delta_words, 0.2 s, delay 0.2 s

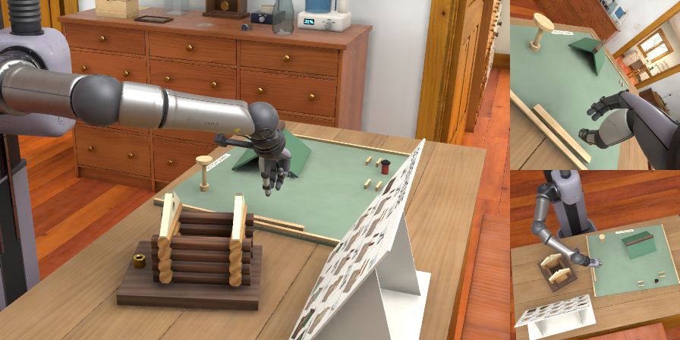R 45 555 1251, 0 100 0, 41 0 91, 24, tips 13 21 104, 20 57 105, 6 58 106, -9 34 55. Base. Camera 643, 1 38 92, 100 -2 0

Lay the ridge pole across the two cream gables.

R down 10 tipaway 0 open 1t500500500i500500500m500500500r500500500 B500500500
